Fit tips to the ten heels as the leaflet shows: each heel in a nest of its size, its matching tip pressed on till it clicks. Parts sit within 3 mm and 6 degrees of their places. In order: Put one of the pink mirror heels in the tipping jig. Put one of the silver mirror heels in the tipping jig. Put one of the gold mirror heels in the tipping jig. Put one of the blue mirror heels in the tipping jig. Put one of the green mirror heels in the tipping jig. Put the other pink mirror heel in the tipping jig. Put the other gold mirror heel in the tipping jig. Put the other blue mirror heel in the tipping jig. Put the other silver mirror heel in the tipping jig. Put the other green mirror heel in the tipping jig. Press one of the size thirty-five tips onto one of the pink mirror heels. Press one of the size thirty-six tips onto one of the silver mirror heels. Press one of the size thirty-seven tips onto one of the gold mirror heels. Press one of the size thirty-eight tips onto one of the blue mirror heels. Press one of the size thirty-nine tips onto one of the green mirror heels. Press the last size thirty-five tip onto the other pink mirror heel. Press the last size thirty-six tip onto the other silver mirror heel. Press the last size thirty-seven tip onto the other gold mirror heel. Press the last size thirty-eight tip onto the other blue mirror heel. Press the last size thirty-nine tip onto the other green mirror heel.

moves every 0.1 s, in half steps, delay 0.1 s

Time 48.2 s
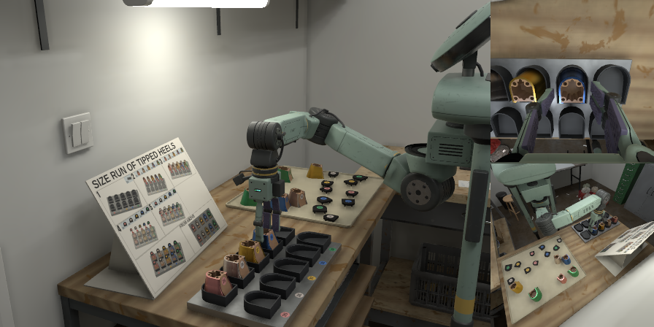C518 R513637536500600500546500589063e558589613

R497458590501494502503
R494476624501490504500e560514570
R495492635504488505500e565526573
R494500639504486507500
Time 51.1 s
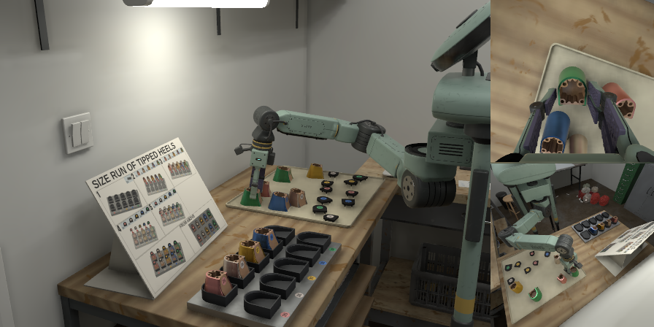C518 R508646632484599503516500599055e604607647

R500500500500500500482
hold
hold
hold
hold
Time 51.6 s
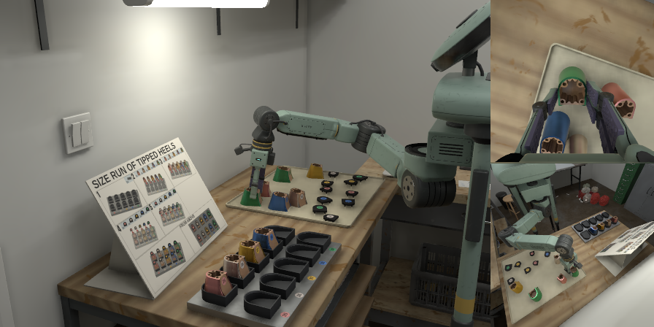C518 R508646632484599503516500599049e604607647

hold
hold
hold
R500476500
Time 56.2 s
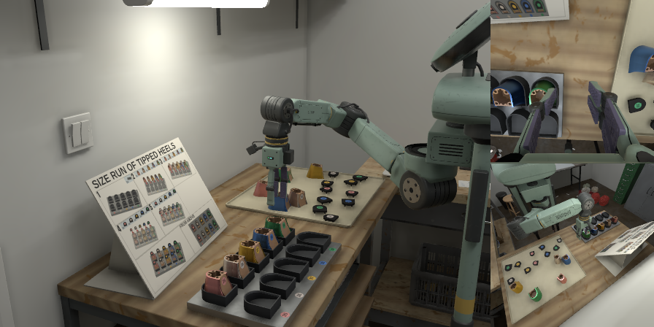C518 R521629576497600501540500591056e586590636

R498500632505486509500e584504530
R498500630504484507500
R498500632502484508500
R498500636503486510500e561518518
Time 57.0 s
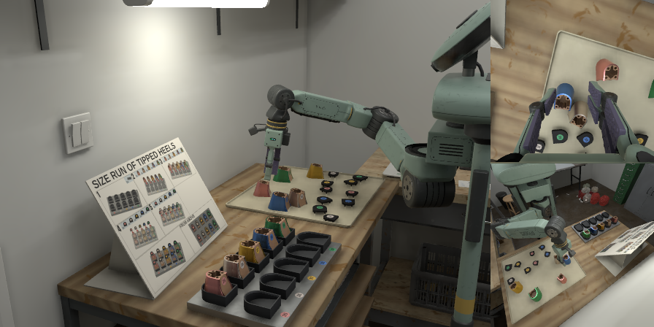C518 R521629631485599503520500598056e614596646

R498530588504492505500e515528508
R499536552
R498534528
R499524511
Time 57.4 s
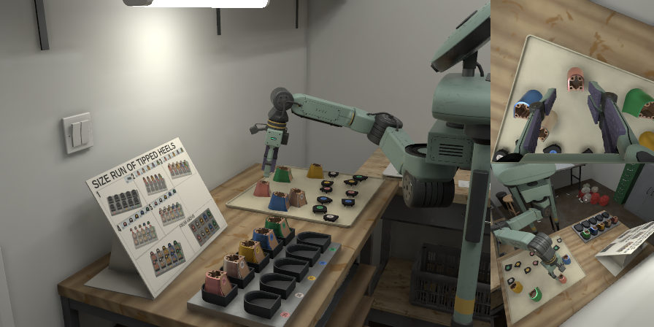C518 R520635650481598502514500599056e618602648

hold
hold
hold
R498512499
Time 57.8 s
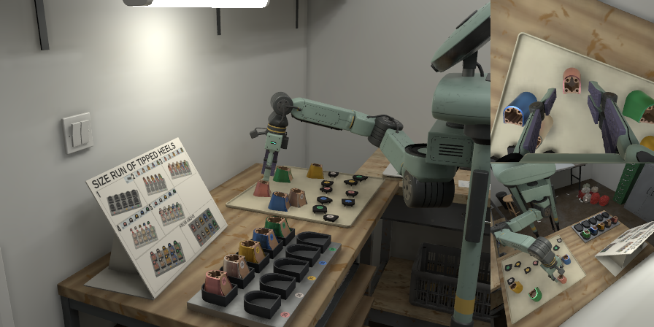C518 R520638651481598503514500599056e619604649

R496526499
R494536500
R494536500500500500489
R496528499
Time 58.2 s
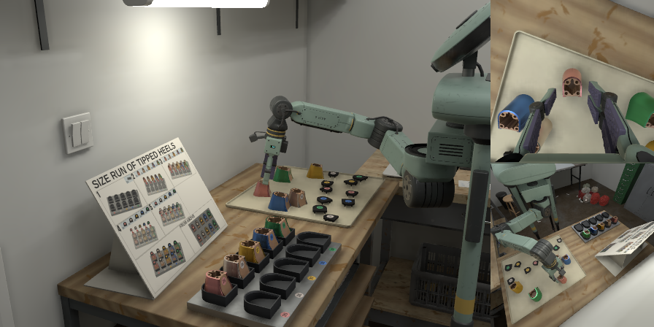C518 R519642651481598503514500599056e619606649

R496518501
R498508501
hold
hold
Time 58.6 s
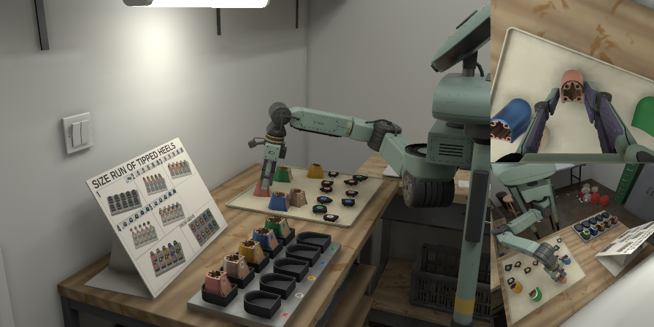C518 R519646651481598503514500599045e618608649

R500500500500500500482
hold
hold
hold
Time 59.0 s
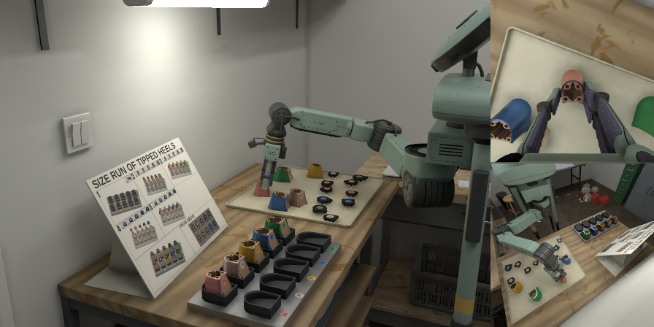C518 R519646651481598503514500599038e618608649

hold
hold
hold
hold
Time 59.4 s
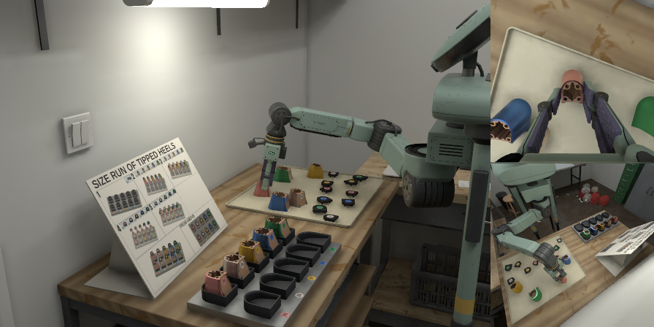C518 R519646651481598503514500599037e618608649

R500476500
R500448500
R500412492
R500398477499502498500
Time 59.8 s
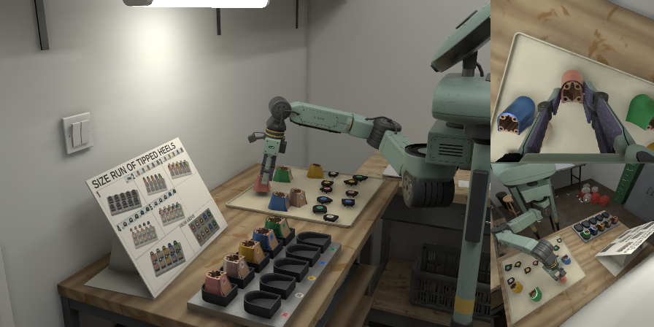C518 R519639651481598503514500599037e618605649

R495406439499504498500
R492434400499506496500
R493468375499506496500
R492488365499506496500
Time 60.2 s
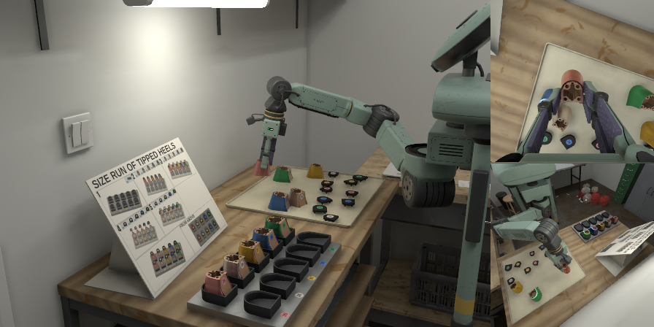C518 R518623637482598504517499599037e614594646

R491500361498506494500
R490502363496508495500
R492502363496508495500e441476477
R493500360497508497500
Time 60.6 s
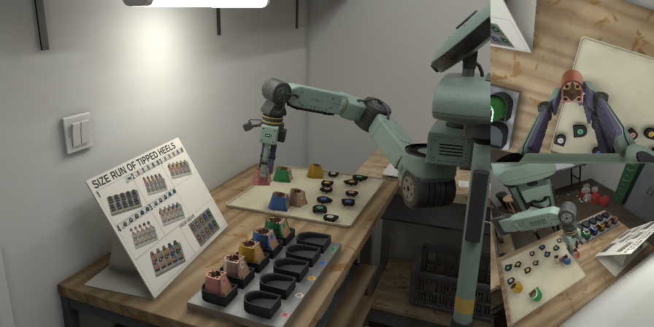C518 R516622608486599504522500597037e605587642

R492500363499508496500
R492502363498508494500e426474459
R492500365496506495500e409500458
R491500361497506497500e406500450
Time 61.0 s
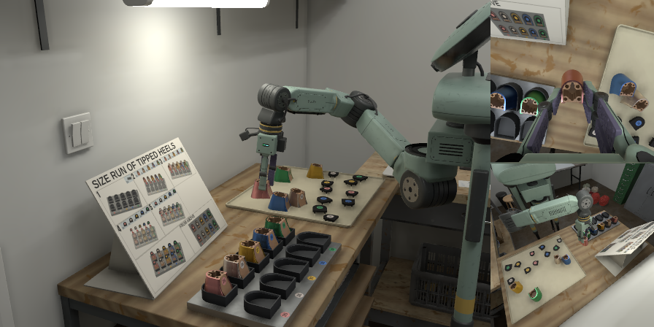C518 R514622580489599504528499596037e591581635

R489500362497508497500e406498440
R491500361497508497500e403502430
R492500365497508497500e412500426
R492500365497508497500e423488414
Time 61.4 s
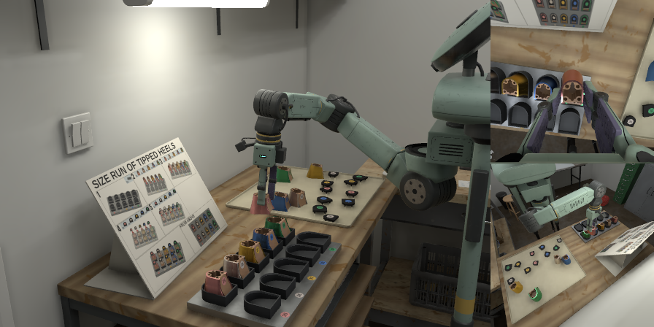C518 R513622551492600503533500594037e571581622

R492498363497508497500e425492405
R491500361497506497500e421512398
R490502365497506497500e430512395
R492502365497508497500e443502388
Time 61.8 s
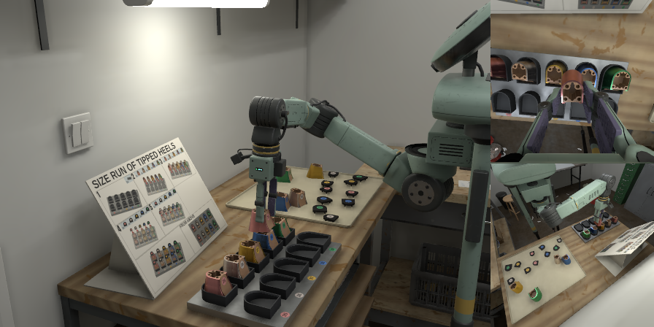C518 R511622523496600502538500593037e555581603

R492498363497508497500
R492500363497508497500
R490504365498506499500
R491508367498506499500
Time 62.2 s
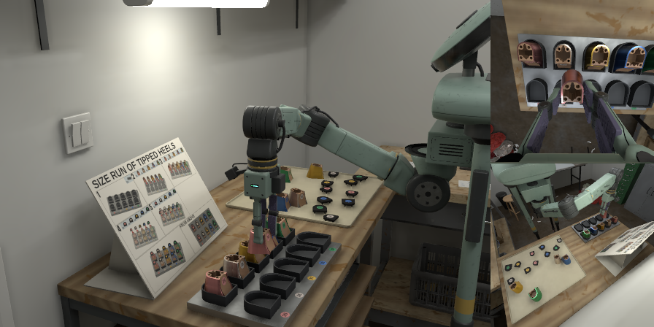C518 R509622495500600501543499590037e544581578

R492520386
R493532410496504501500
R495540445
R497538474
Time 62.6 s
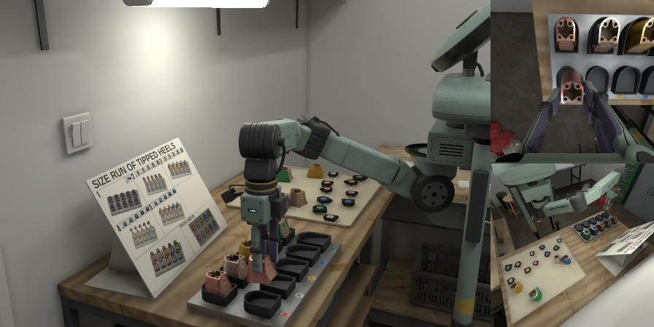C518 R508627472501600500546499589037e541583555

R497526490
R498510499
hold
hold
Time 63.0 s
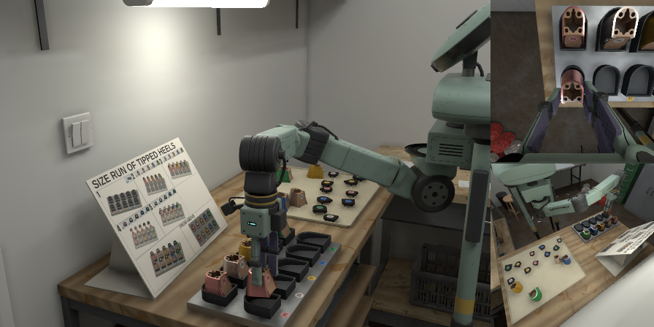C518 R508631470500600500546500589037e540586553

R501510502
R501520502
R500530500
R500532500
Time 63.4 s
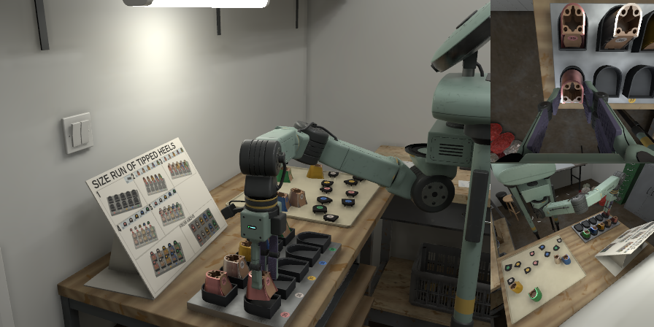C518 R508634470500600500546500589037e540587554

R500528500
R498520501
R500512500
R500506500500500500517
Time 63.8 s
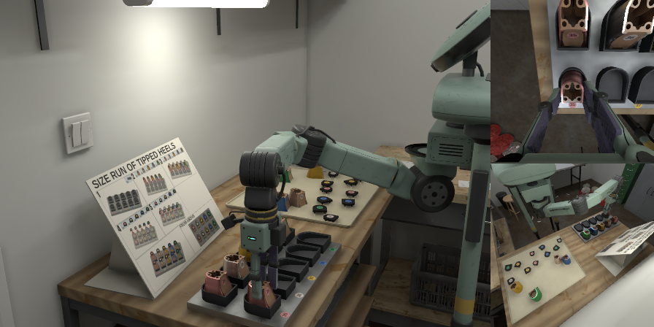C518 R507639470500600500546500589037e539589555

hold
hold
hold
hold
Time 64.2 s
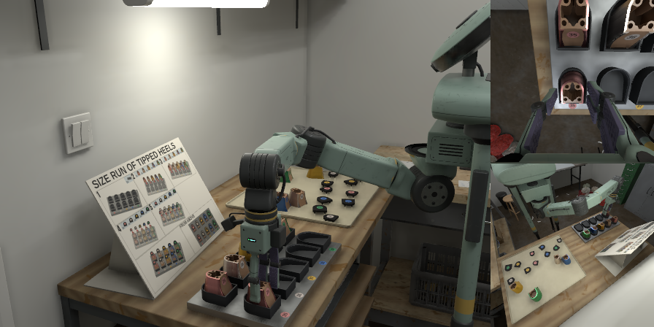C518 R507640470500600500546500589055e539590555

hold
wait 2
R501476502
R503452510
R512444542
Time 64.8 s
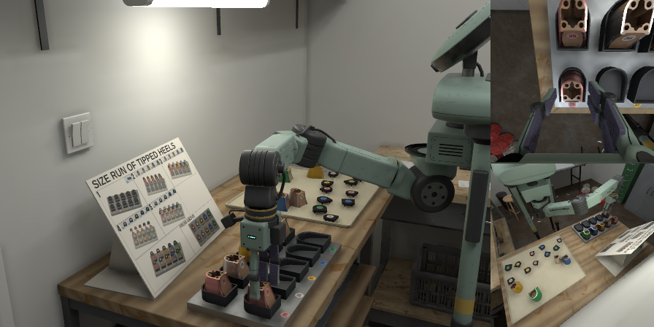C518 R508637471500600500546500589055e539589555

R524458583500498500506e509476581
R531476614501496502500e512486615
R535490627502496501500e523490629
R538498633502496501500
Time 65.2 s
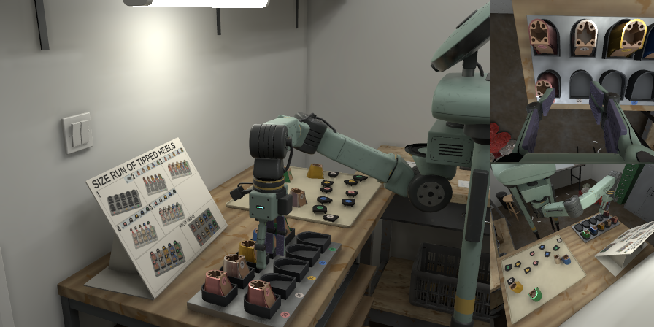C518 R513629488498600500544501590061e541584569

R539500636502494501500
R539502636502494501500
R538502633502494499500
R539502636504494499500e565516618
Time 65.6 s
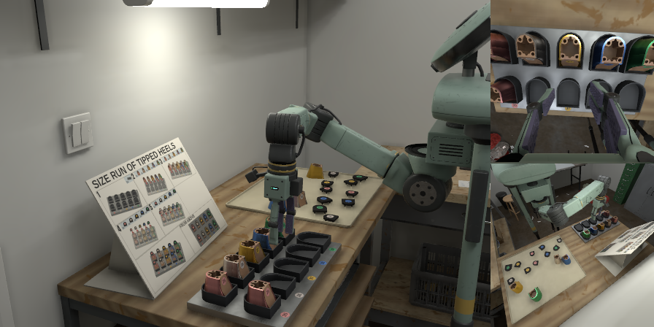C518 R520629516496600500541501591061e550583596

R539500636504494501500e572524612
R539500636502494501500e581530608
R539500634502494501500e588534602
R539502634502494501500
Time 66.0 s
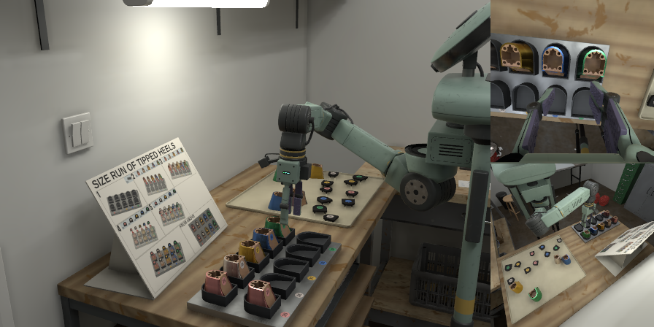C518 R529629543494600501537501593061e565587620

R538502633502494501500e613522582
R539502634502494501500e631510572
R538500633502494501500e641496557
R539500634502494501500e641506547
